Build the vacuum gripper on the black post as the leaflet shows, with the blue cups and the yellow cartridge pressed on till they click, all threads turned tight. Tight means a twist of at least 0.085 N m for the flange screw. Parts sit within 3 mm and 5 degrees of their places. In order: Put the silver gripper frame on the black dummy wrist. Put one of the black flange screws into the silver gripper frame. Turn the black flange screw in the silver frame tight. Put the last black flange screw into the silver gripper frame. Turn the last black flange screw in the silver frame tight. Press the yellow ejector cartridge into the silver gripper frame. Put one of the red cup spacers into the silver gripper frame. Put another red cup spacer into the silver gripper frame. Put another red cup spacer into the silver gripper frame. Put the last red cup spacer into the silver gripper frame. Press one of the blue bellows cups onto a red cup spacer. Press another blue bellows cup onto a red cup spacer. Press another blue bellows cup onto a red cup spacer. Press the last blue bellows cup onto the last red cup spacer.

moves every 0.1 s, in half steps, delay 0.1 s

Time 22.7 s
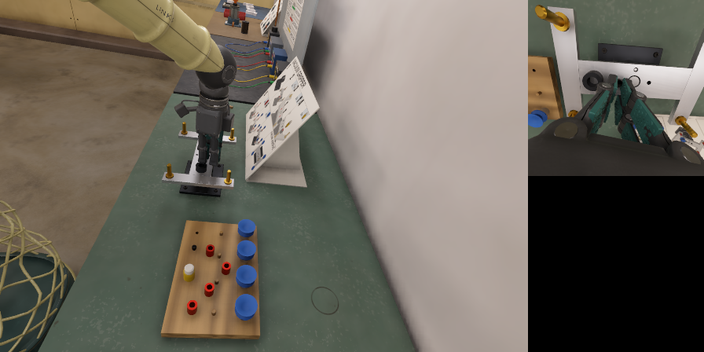C539 R483608397500600500519500598009e412489324

hold
R499498502500498500510
R499498502500498500507
hold
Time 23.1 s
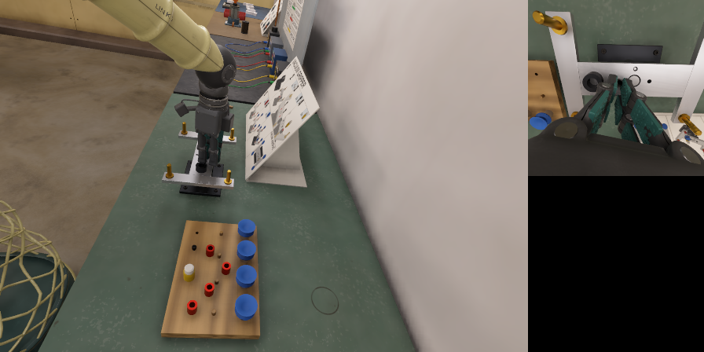C539 R483607397500600500521500598013e412488324

hold
R500500500500494500500
R500498506500456500500
R499494513500410500500
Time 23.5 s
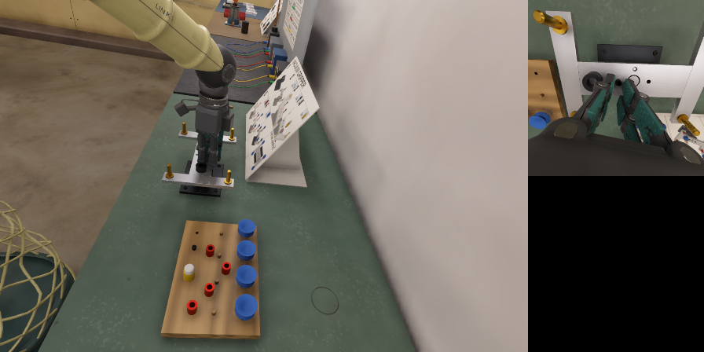C539 R482607398500600500519500598016e412488324

R499496515502386501500e539540449
R494500515501380503500e542546447
R491502514502380501500e538546452
R487500512502382501500e532544456
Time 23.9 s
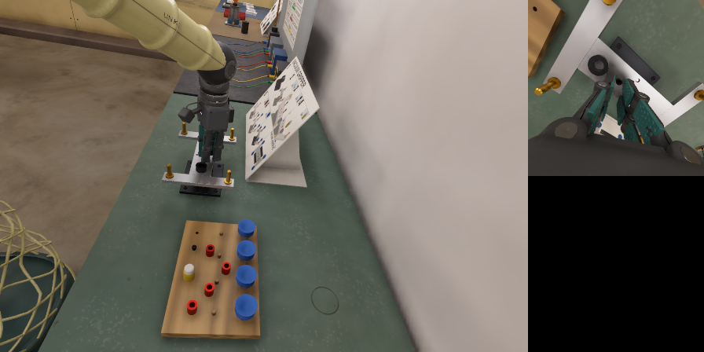C539 R482607400500600500445500584016e419496314

R484500509502380501500e529544458
R483500504502380501500e529544458
R485500501502384501500e525542458
R484500498502386501500e521540461
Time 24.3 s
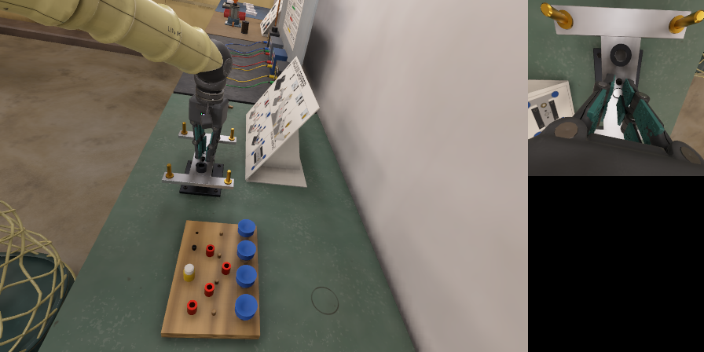C539 R479607402499600500400499509016e425505305

R482502495502388501500e521540463
R486500492500390500500e519540462
R489500489502390501500e516540463
R492502488502392501500e515538467
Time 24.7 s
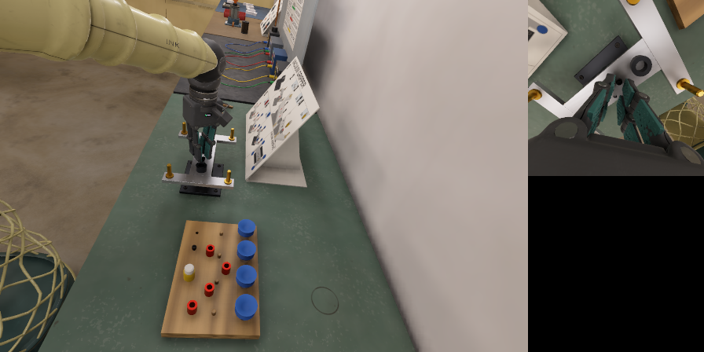C539 R476606401500600500427500431016e430514297

R496500488500412500500e511530472
R498500495500456500500
R498500499500488500484
hold
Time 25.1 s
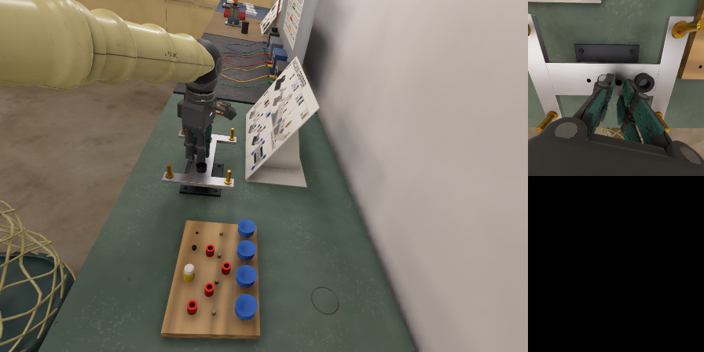C539 R475606399500600500479500402016e432520291

R500500500
hold
R500500504500522500500
R503500510500564500500
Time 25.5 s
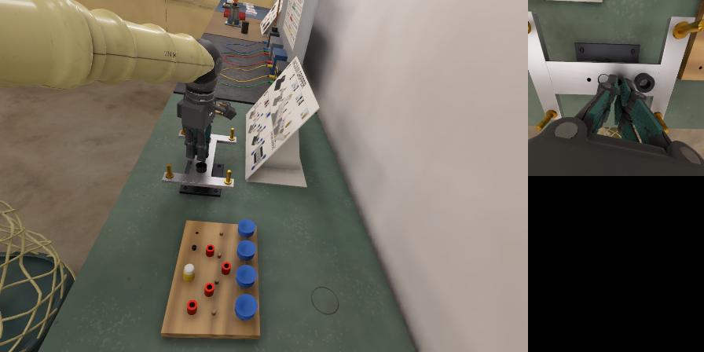C539 R474607399500600500480500402008e432520291

R506500513498594499500e489468530
R508500512498606499500e488468532
R511500511498608499500e485464535
R514500508498610499500e480460535
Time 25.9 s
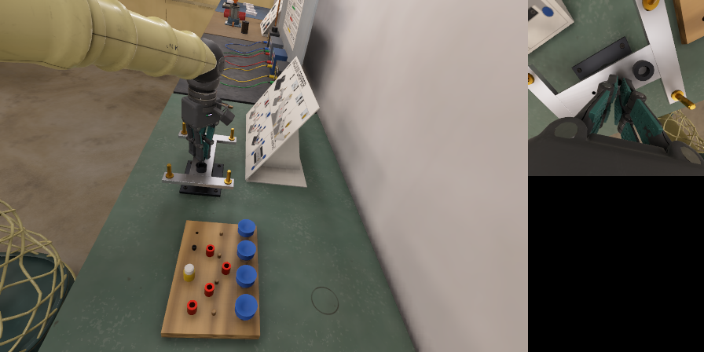C539 R476607401499600500427499432008e430514297

R515500506498614499500e479458539
R516500502499616497500e477458538
R516500498497618497500e474456541
R515500495496618499500e471456542
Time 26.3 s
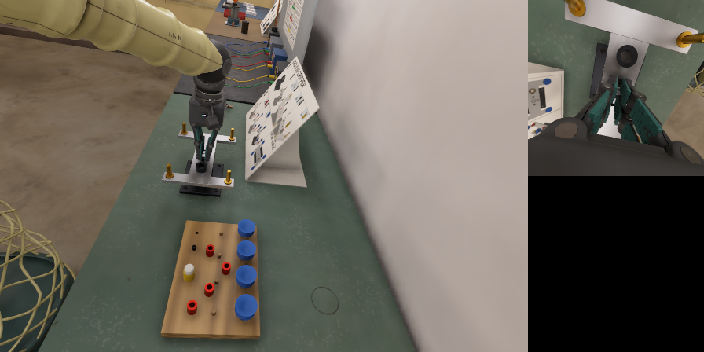C539 R479607402499600501401499510008e426506305

R514500490496620499500e468454544
R511500487496618499500e465454547
R508500486496620499500e462452550
R504500484496618499500e459454551
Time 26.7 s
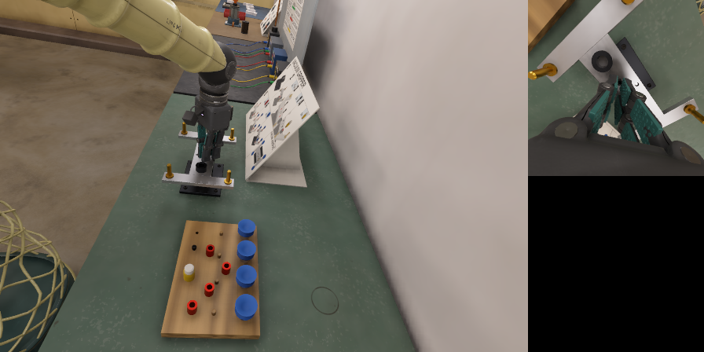C539 R482607400499600501446499584008e420497313

R501500485496612499500e458456553
R500498489496574499500
hold
hold
